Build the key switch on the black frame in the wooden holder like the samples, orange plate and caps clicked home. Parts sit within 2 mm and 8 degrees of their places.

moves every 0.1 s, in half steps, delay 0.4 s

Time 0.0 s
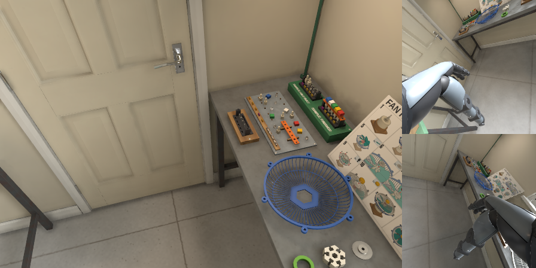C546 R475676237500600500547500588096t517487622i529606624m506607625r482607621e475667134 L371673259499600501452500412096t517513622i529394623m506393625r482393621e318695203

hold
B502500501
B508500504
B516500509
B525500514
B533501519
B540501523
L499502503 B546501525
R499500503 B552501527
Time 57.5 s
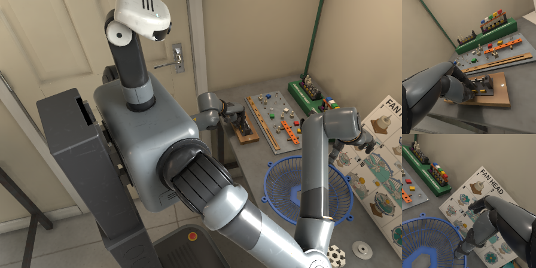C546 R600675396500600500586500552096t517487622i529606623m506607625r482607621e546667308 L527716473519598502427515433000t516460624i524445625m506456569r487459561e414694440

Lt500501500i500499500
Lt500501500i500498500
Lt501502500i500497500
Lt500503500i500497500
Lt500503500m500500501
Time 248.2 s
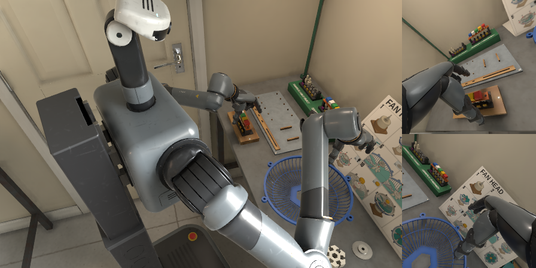C546 R600675396500600500586500552096t517487622i529606623m506607625r482607621e546667308 L534698467504600502415505447071t517512622i529395624m506456575r487460567e428673485

Lt500487500i499511500
Lt500486500i499512500
Lt500489500i499511500
Lt500492500i499512500
Lt500504500i500502500
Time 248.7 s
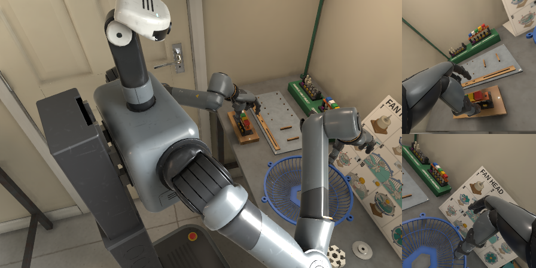C546 R600675396500600500586500552096t517487622i529606623m506607625r482607621e546667308 L534698467504600502415505447042t517492624i527411625m506456575r487460567e428673485

Lt500498499i499506499m500500498r500500498
Lt500499500i500504500m500500499r500500499
Li500505500m500500501r500500501
Lt500501500i500501500m500500501r500500501
Lt500495499i500505499m500500499r500500499
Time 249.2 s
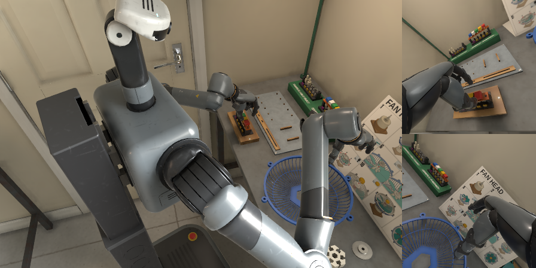C546 R600675396500600500586500552096t517487622i529606623m506607625r482607621e546667308 L534698467504600502415505447022t517479624i526427625m506456575r487460567e428673485

Lt500501500i500501500m500500499r500500499
Lt500497500i500504500
Lt500494499i499506499m500500497r500500497
Lt500499500i500499500m500500501r500500501
hold
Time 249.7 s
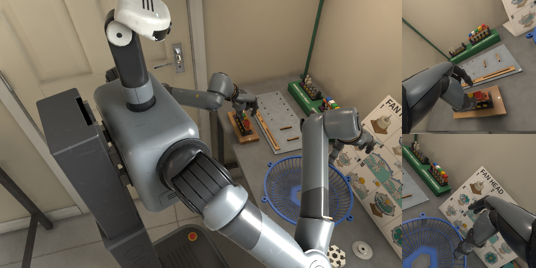C546 R600675396500600500586500552096t517487622i529606623m506607625r482607621e546667308 L534698467504600502415505447015t517475623i525433624m506456574r487460566e428673485

hold
hold
hold
hold
hold
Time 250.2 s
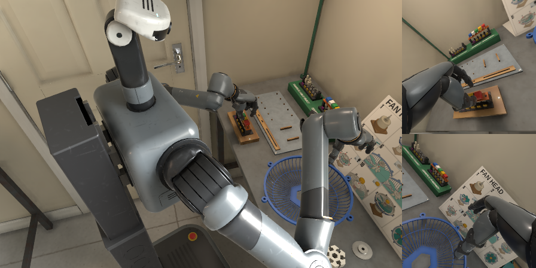C546 R600675396500600500586500552096t517487622i529606623m506607625r482607621e546667308 L534698467504600502415505447014t517474623i525433625m506456575r487460567e428673485

hold
L500502500
hold
L500502500
L500502500
hold
L500502500
L500504500
hold
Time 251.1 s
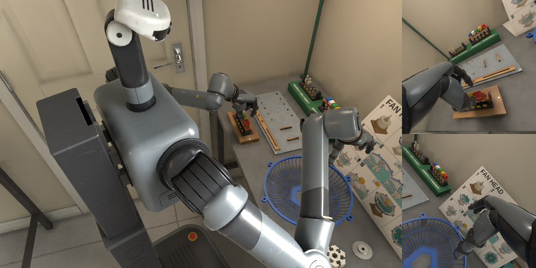C546 R600675396500600500586500552096t517487622i529606623m506607625r482607621e546667308 L534699467504600502415505447014t517474623i525433625m506456575r487460567e428673485

L499504498
hold
L500504500
L500506500
L500506500
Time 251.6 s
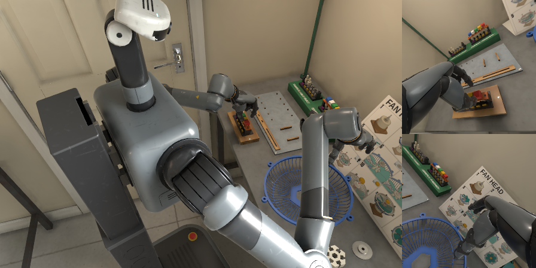C546 R600675396500600500586500552096t517487622i529606623m506607625r482607621e546667308 L534700467504600502415505447014t517474623i525433625m506456575r487460567e428673485

hold
hold
hold
hold
hold
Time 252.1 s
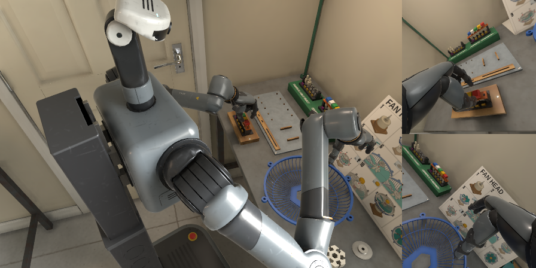C546 R600675396500600500586500552096t517487622i529606623m506607625r482607621e546667308 L534701467504600502415505447014t517474623i525433625m506456575r487460567e428674485

L498512501498496501500
L498522501498494501500
L500522500
L500516500
L499512498
L499508498e500496504
hold
L499500503
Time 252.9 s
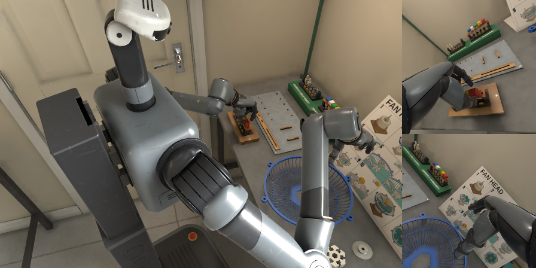C546 R600675396500600500586500552096t517487622i529606623m506607625r482607621e546667308 L534705467504600501417504445014t517475623i525433625m506456575r487460567e427675484

hold
hold
Lt500498500i500502500
Lt500496500i500504500
hold
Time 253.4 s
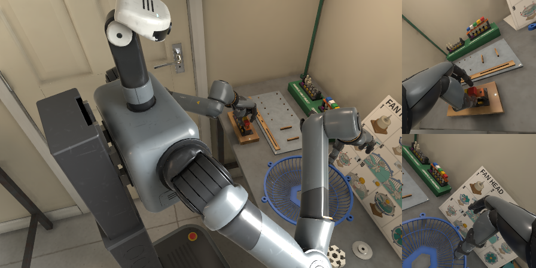C546 R600675396500600500586500552096t517487622i529606623m506607625r482607621e546667308 L534706467504600501417504445014t517475623i525433625m506456575r487460567e427674484

Lt500497500i500504500
Lt500497500i500504500
Li500504500
Lt500501500i500501500
Lt501497499i500504498m500500499r500500499
Lt501493498i500507497m500500497r500500497
hold
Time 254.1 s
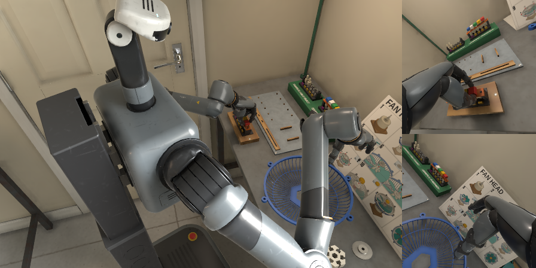C546 R600675396500600500586500552096t517487622i529606623m506607625r482607621e546667308 L534706467504600501417504445007t517470623i525437625m506456575r487460567e427674484

Lm500500497r500500497
Lm500500497r500500497
L500498500m500500497r500500497
Lm500500497r500500497
hold
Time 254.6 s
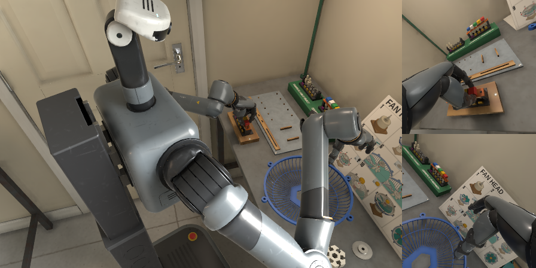C546 R600675396500600500586500552096t517487622i529606623m506607625r482607621e546667308 L534706467504600501417504445006t517470623i525439624m506456572r487460564e427674484

Lm500500497r500499497
hold
hold
L500498500t501493499m500500497r500499498
L500496500
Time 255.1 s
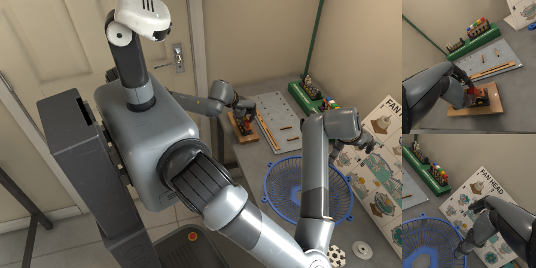C546 R600675396500600500586500552096t517487622i529606623m506607625r482607621e546667308 L534706467504600501417504445006t517470623i525439624m506456568r487460560e427674484

hold
hold
hold
hold
hold
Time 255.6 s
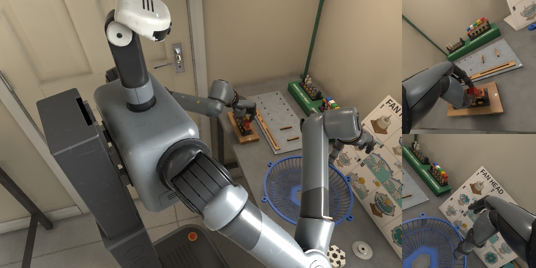C546 R600675396500600500586500552096t517487622i529606623m506607625r482607621e546667308 L534706467504600501417504445006t516470623i525439624m506456564r487458557e427674484

L499502498
hold
L500502500
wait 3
Rt505503501i500503499
Rt534523502i501509496m500508499r500503499
Rt557553490i503524486m500520496r499512495
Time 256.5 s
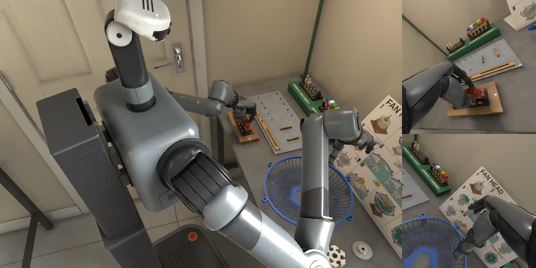C546 R600675396500600500586500552096t517487622i529606623m506607625r482607621e546667308 L534706467504600501417504445006t516469623i525439624m506456564r487458556e427674484

Rt554580470i504531477m500537484r498524488
Rt517589454i503529476m500535480r497527484
Rt488567461i502516485m500519487r497524482
Rt478536479m500510491
Rt489510496i500498502m500503497
Rt495494506i497477520m500482512r501494505
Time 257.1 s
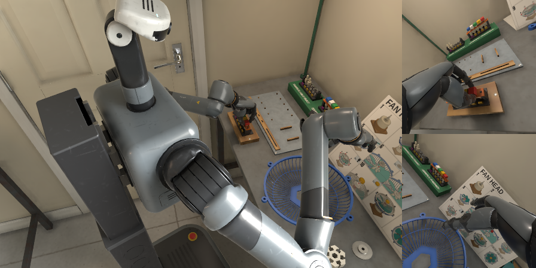C546 R600675396500600500586500552068t581549605i532632608m506636616r480625613e546667308 L534706467504600501417504445006t516469623i525439624m506456564r487458556e427674484

Rt492480512i494445530m500433519r504455521
Rt480467511i492424524m500402489r508412505
Rt469457502i493429507m500418460r507411466 Lt502493498i499505499m500499500r500499500
Rt471464496m500460457r504444451
Rt480476495m500490478
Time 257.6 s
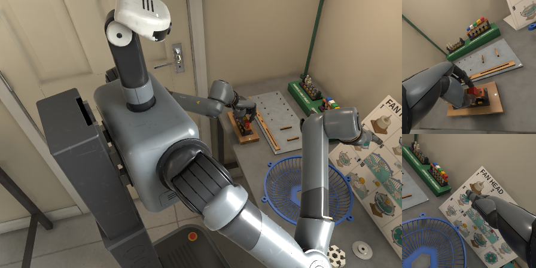C546 R600675396500600500586500552027t564598578i533637604m506647607r478641600e546667308 L534706467504600501417504445006t516469623i525439624m506456564r487458556e427674484

Rt489489494i500498499m500498493
Rt492495496m500499495r500500494
R492500506502496499500t492496495i501510504m500500496
R476502516508488498500t493496496i501513505
R464504526512482497500t493496495
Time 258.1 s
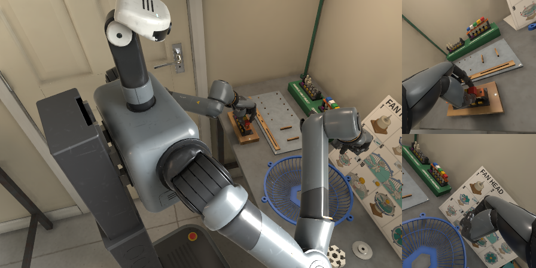C546 R600675396500600500586500552000t535550587i523541621m506544580r487540573e546667308 L534706467504600501417504445005t517468623i525438625m506455564r486457556e427674484

R454504533514478498500t493495496
R447508538516474497500t494495495i501514506
R443508543518470496500t494494496i501515506
R441508544520468495500t495494495
R439508544521468497500t495494496
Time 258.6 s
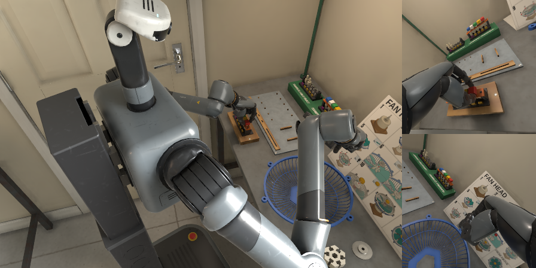C546 R595676399502600505581496558000t535546586i523537619m506544575r487540567e544669307 L534706467504600501417504445005t517468623i525438625m506455564r486457556e427674484

R439508544521470497500i501516506
R442508545520470495500t496495497i501517507
R442508545520468495500t496494496
R441510544521468497500
R441510544521470497500i501517506
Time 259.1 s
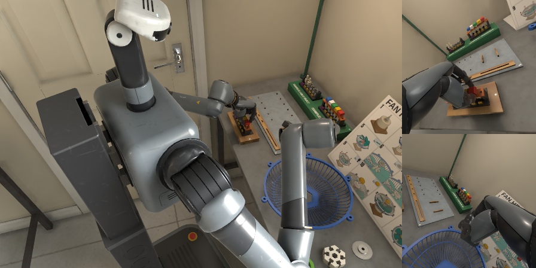C546 R580678411502598522562482576000t535544585i523536619m506544575r487540567e537674305 L534706467504600501417504445005t517468623i525438625m506455564r486457556e427674484

R441508544521470497500t497498498i500504501
R440510546521468497500t498499499i500499499
R442510545520468495500t498500499
R445512546520470495500t498501499i500501500
R447516547519470498500t498501499i500502501
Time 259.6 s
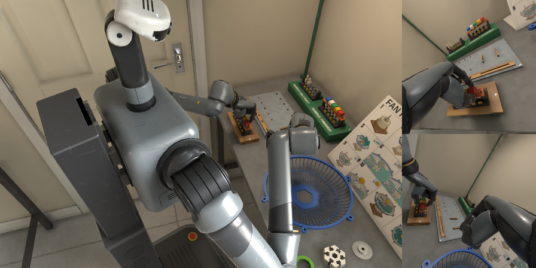C546 R564680424497592539538465586000t531541581i524551625m506544575r487540567e532679304 L534706467504600501417504445005t517468623i525438625m506455564r486457556e427674484

R453524549519468498500t498502499
R458534551520468495500t498502499
R469542550520470495500t497501499i500498500
R480548547519470498500t497501499i500498499e540484537
R489550543516472497500i500496499 Lt502495499i499507498
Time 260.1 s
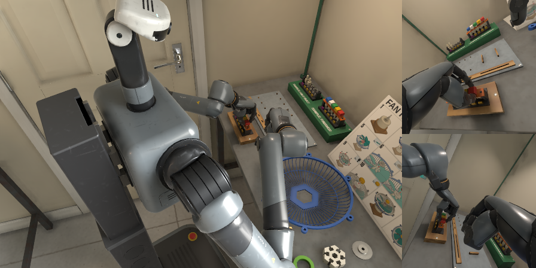C546 R548683437487584553511448585000t528541581i524552625m506544575r487540567e532680308 L534706467504600501417504445005t517468623i525438625m506455564r486457556e427674484

R493544537514476498500i500496499
R496536529513480498500t499501500i500496499
R494528520510486498500i500498499
R496518515507490497500
hold
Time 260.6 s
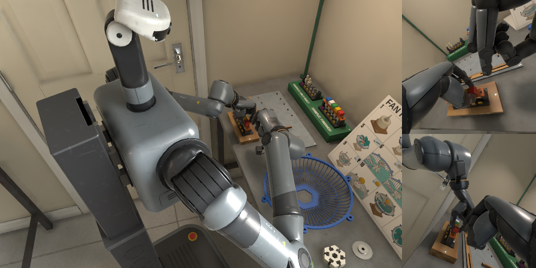C546 R540694451474575561486435574000t524543581i524550625m506544575r487540567e541677316 L534706467504600502417504445006t517468623i525438625m506455564r486457556e427674484

Ri500501500
hold
hold
hold
R499510507
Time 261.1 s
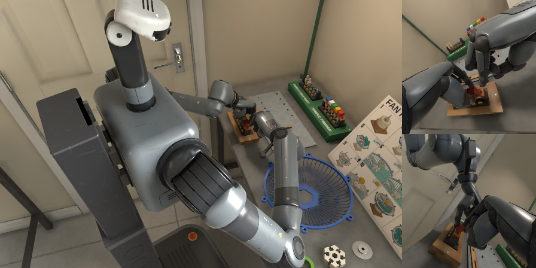C546 R539700456468570563476429566000t523543581i523547624m506544575r487540567e540681325 L534706467504600501417504445006t518469623i525439625m506455564r486457556e427674484

R496520515
R493524519501500502500
R495522518
R496520515
R498516510
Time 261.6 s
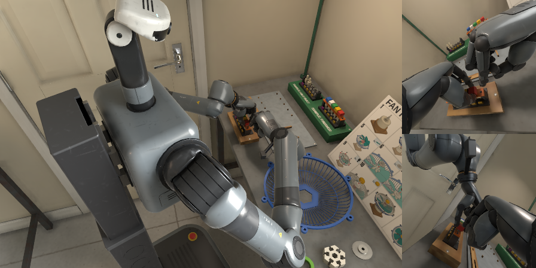C546 R539701456468571563476429567000t523543581i523547624m506544575r487540567e539681325 L534706467504600501417504445006t518469623i525439625m506455564r486457556e427674484

R498514505
R498510501 Lt500494498
R499508498
R499506498
R500508500
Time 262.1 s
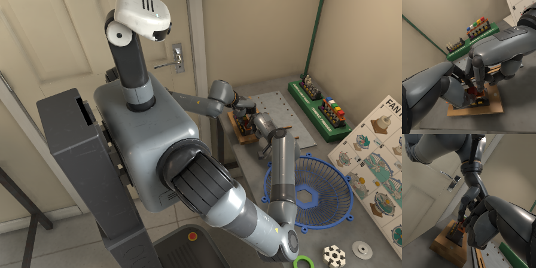C546 R538707461468570564476429566000t523543581i523547624m506544575r487540567e537684331 L534706467504600501417504445006t518469623i525439625m506455564r486457556e427674484

R500510500500498500500
hold
hold
hold
hold
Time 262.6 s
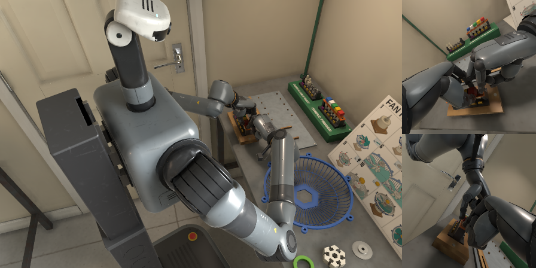C546 R537709461468570564476429566000t523543581i523547624m506544575r487540567e536684331 L534706467504600502417504445006t516469623i525439625m506455564r486457556e427674484

hold
Lt503488497i499512496m500500501r500501501
Lt503479493i498520491
Lt504476491i498523489
Lt504476491i498524489r500499500
Ri500502501 Lt506476491i498523490m500500499
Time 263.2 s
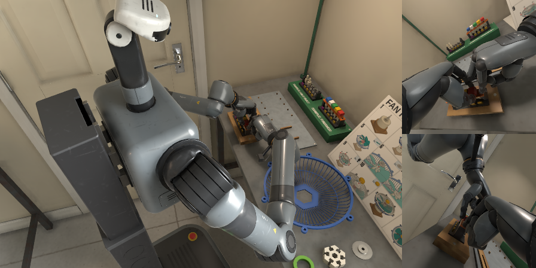C546 R538709460467570564476429566000t523543581i523547624m506544575r487540567e536684331 L534706467504600502417504445006t516469623i525439625m506455564r486457556e427674484

hold
Ri500503501 Lr500500499
Ri500502500
hold
hold
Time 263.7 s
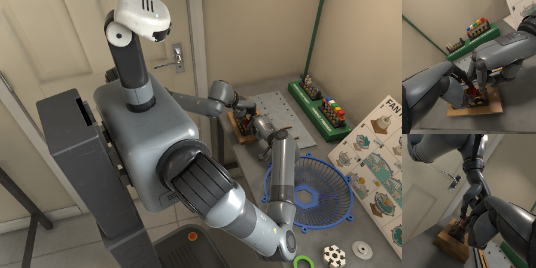C546 R538709460467570564476429566000t523543581i523547624m506544575r487540567e536684331 L534706467504600502417504445004t514467623i525440624m506455564r486457557e427674484

Ri500503501
L499502503
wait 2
Ri500502500 Lt508476491
hold
L499498503
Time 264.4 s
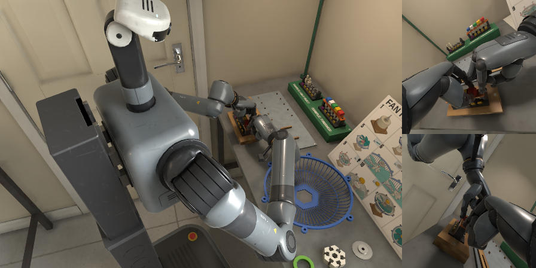C546 R538709460467570564476429566000t523543581i523547624m506544575r487540567e536684331 L534706467504600502417504445004t514467623i525440624m506455563r486457556e427674484

Ri500503501 L501496502
L501496502
hold
Ri500503500
hold
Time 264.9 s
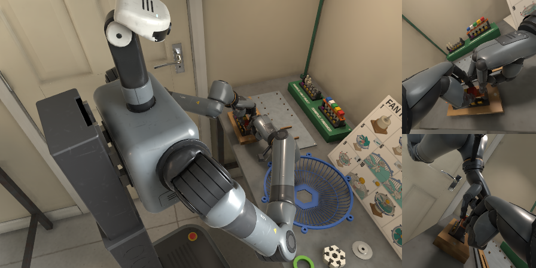C546 R538709460467570564476429566000t523543581i523547624m506544575r487540567e536684331 L533706467504600502417504445004t516468623i525440624m506455563r486457556e427674484

hold
Ri500504501 L500494500
L500492500
Ri500505501 L501492502
L501492502500500500500
Ri500505501
Ri500506501
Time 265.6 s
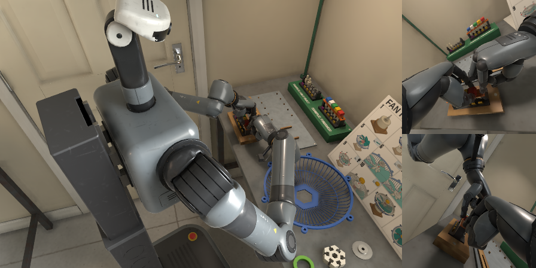C546 R538709460467570564476429566000t523543581i523547624m506544575r487540567e536684331 L533705467503600502417504445004t516467623i525439625m506455563r486457556e427674484

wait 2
R498510505i501506501
R498512505
R497514504i501507501
R497516504
hold
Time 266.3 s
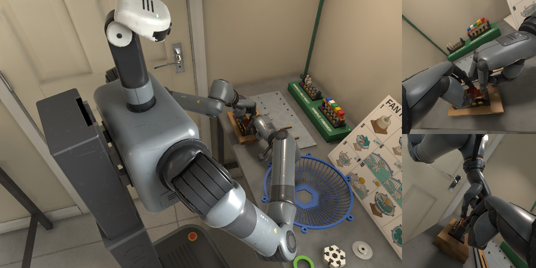C546 R538709460467570564476429566000t523543581i524548624m506544575r487540567e536684331 L534705467503600502417504445004t516468623i525440625m506455563r486457556e427674484

Ri500505501
hold
hold
L501490502
L501488502
Ri500505501
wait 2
